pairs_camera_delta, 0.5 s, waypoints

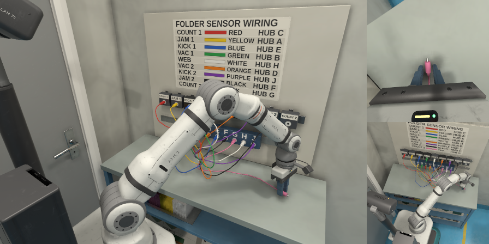R 397 275 922, 8 92 38, -78 29 -55, 24. Base. Camera 671, -3 -90 -43

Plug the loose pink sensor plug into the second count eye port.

position x=+0 y=-3 z=-1 rotation rx=+0.0 ry=-0.1 rz=-0.1 grip=-24 | base forward=+0 left=+0 turn_left=+0.0
